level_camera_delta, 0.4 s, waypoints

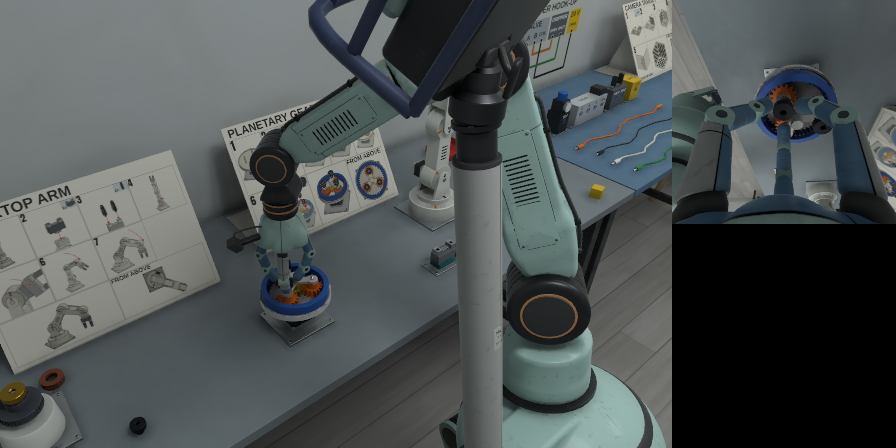R -100 671 777, -1 100 0, -5 0 100, 30, tips 0 -23 147, 20 11 147, -20 12 147. Base. Camera 1586, -1 58 82, 100 1 0

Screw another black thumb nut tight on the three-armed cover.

R500500499501396500499t500500500i500500500m500500500 B500500500
